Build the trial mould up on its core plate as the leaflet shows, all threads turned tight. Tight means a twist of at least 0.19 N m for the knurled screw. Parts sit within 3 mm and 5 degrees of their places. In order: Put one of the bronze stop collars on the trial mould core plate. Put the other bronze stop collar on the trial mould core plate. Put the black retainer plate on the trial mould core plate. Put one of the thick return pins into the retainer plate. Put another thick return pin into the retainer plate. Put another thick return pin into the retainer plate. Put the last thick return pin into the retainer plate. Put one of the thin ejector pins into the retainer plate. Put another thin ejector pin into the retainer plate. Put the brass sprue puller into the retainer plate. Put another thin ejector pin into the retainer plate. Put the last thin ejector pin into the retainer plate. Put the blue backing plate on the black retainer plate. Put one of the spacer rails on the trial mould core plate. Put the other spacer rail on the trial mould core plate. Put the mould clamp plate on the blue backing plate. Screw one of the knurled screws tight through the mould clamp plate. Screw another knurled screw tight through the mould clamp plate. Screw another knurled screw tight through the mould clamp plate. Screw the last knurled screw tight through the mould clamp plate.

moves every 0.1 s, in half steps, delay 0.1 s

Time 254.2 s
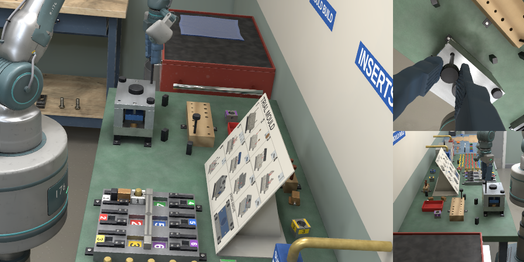C529 R484689699500600499547499412024e432579633

hold
hold
hold
R496514499
R497534500
R497552500
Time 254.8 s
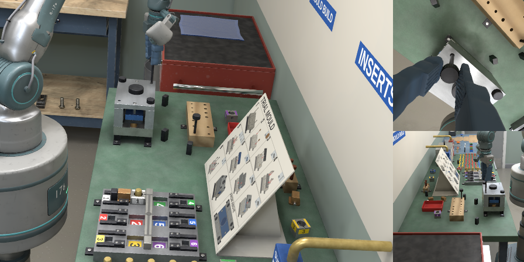C529 R484690699500600500547500412024e433579633

R497560500
R496558499
R497550500
R499534499
R496518499501508499500
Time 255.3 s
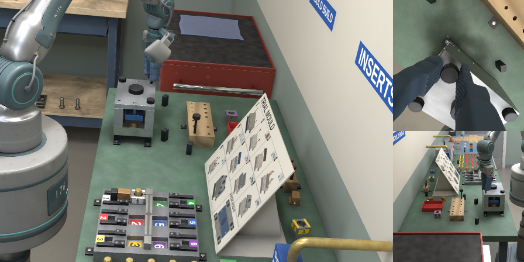C529 R484706700500600499547499412024e437584639

R492504497501548499500
R489500497501592501500
R487500498501616501500
R486500503501620501500
R487500504503620500500
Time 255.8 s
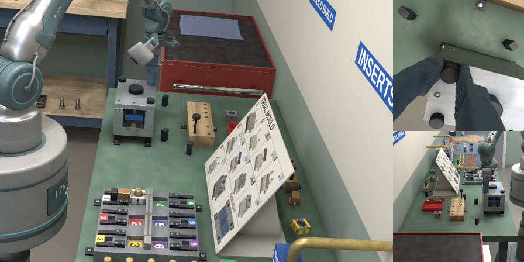C529 R483708699501600499492499400024e437584639

R487500507503620500500
R490500510503620500500
R493500510503620500500
R496500513503620500500
R498500513503620500500
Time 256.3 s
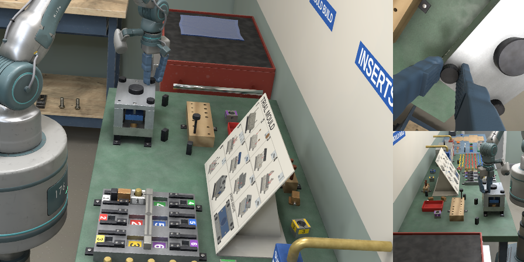C529 R480708701500600499403500474023e436585640

R501500513503620500500
R505500511501620499500
R507500510501620499500
R510498507501620499500
R511498506501618499500
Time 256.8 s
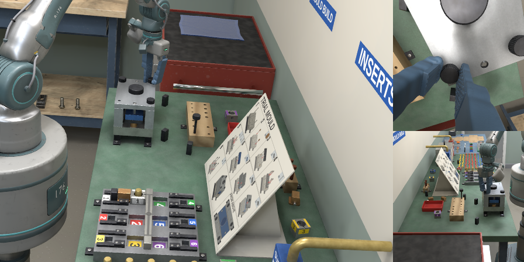C529 R480708704499600499426500568023e436586642

R514498503500618497500
R514498500500620497500
R513498496500620497500
R513498493500620497500
R511498492499620499500
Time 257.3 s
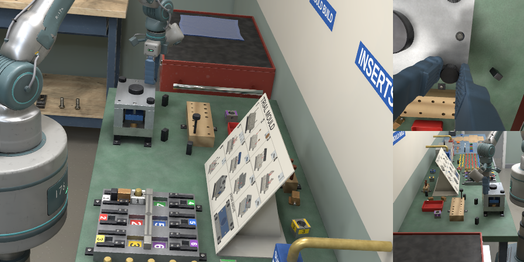C529 R483709705499600500538500592024e438587642

R509498489499620499500
R507498487499620499500
R503498486499620499500
R500498486500612500500
R500498489500580500500
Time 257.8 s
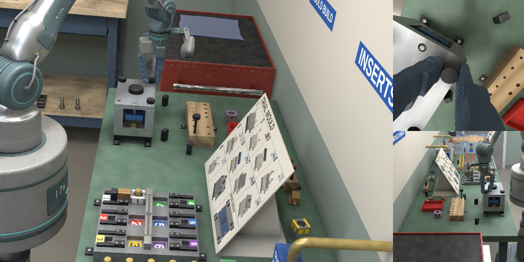C529 R485709703500600501600500506023e438586641

R499498493499542501500
R499498496499516501500
hold
R497498497500500500500
hold
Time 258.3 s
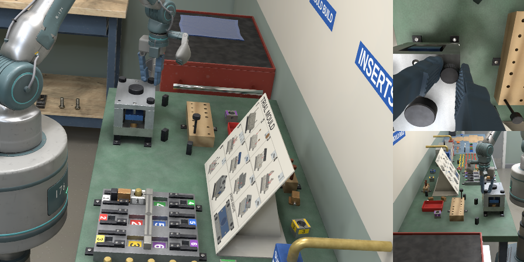C529 R485709702500600500597500477024e438586640

hold
R497498497500500500510
R497498497500500500508
hold
hold
R497496500500492500500
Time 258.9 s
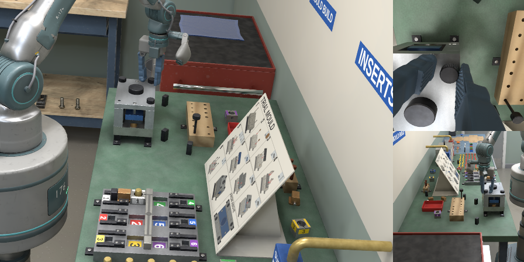C529 R486709701500600500597500477032e438586640

R501494504499452499500
R504492510500410497500
R501494513500392497500
R496496513501388499500
R490498510501388499500
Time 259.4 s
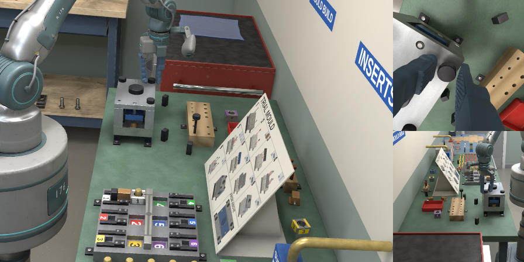C529 R486708704501600500586499550032e438587642

R487498507501388499500
R484496507501388499500
R483496505503388500500
R484498501503388500500
R484498498503388500500
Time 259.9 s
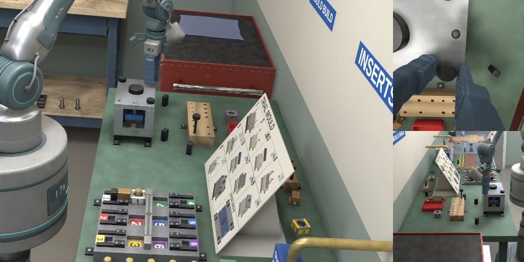C529 R483708706500600502510498599032e437587642

R483496494503388500500
R483496491503388500500
R486496488501388501500
R489498486501388501500
R490498484501388501500
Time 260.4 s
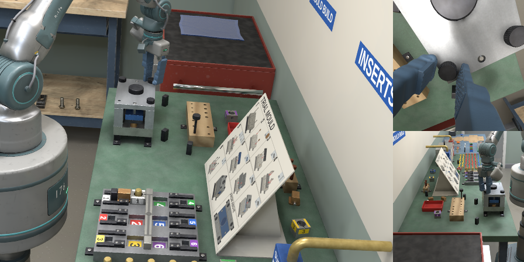C529 R480708705497600502419496558032e436585641

R493498484500388503500
R497498483499388501500
R500498483499388501500
R503496483499388501500
R505496485499388501500
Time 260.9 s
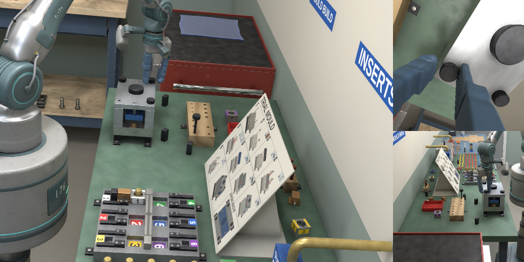C529 R479708701495600498409494458032e437585640

R507498487497388500500
R510498490497388500500
R513498493497388500500
R514496495499388499500
R513496499499388499500
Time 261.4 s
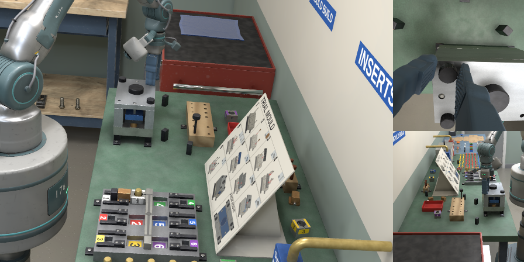C529 R483708698499600492491492401032e437586641

R511496503499394499500
R506498506499426499500
R500498506499460499468
R497496503499484499500
hold
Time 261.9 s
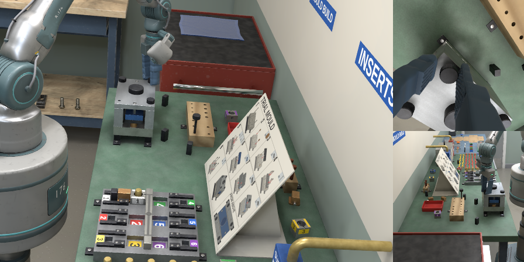C529 R485708700505600492557491418024e436586642

R496496499
R496496499501508501500
R492496497503550500500
R487496496501594499500
R485496495500616500500
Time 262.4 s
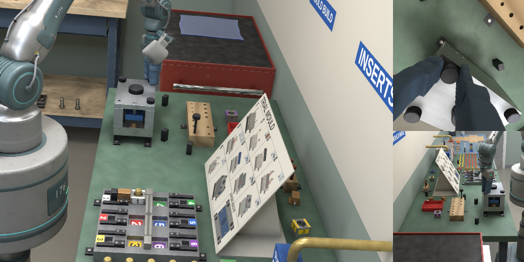C529 R484708699503600491525491404023e437586642

R483496500501620501500
R484496504501620501500
R484496507501620501500
R487496510501620501500
R490496513501620501500
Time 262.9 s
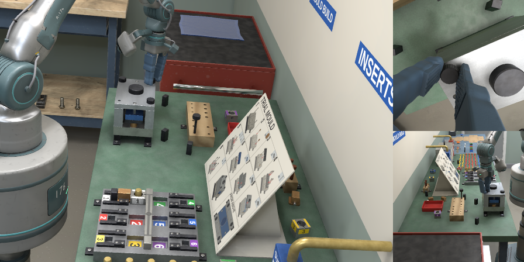C529 R481708699494600493432491427023e438587642

R493496515503620500500
R495496515503620500500
R500496517503620500500
R504496516501618499500
R505496514501618499500
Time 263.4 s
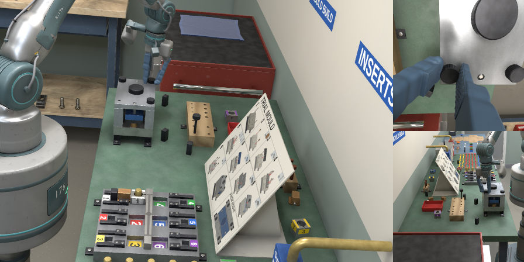C529 R479708703491600502405491529023e438586641

R510496513501620499500
R513494510501620499500
R514494506503620497500
R515494505501620499500
R516494499501620499500
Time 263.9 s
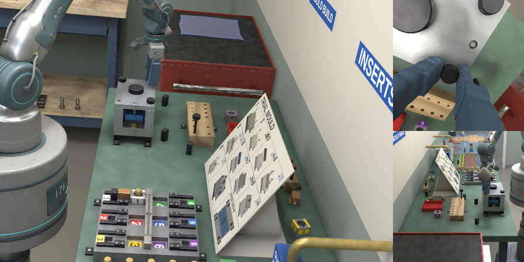C529 R482708705498600508484492598023e437585639

R516494496500620497500
R513494493500618497500
R513494490500618497500
R510494487501620499500
R507494485501620499500
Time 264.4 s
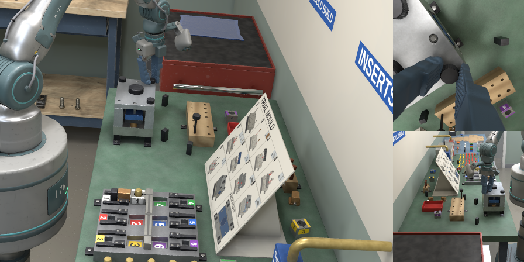C529 R485708704506600505581492558023e436584640

R505494485499614499500
R502494487499580499500
R500494492499542499500
R500494494500518500500
hold
